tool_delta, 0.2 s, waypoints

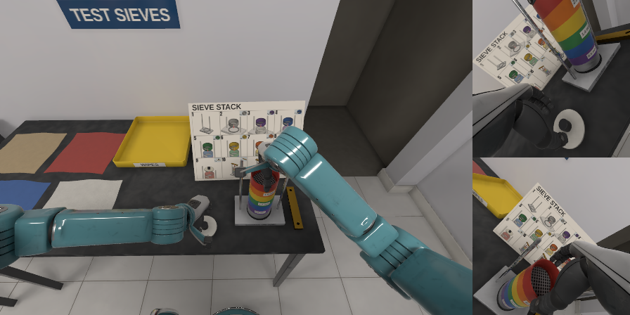R 79 444 339, 3 100 0, -1 0 100, 81, tips 16 0 124, 21 97 125, 4 96 126. L -105 604 277, 0 100 0, -24 0 -97, 51, tips 15 -14 124, 21 -82 125, 4 -79 125. Base. Head 0 48. Camera 1448, 0 74 67, 100 0 0

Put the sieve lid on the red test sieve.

R499499482500502499515t500491500i500505500m500507500 L501499508500500500494t500492499i500506500m500502500 B500500500
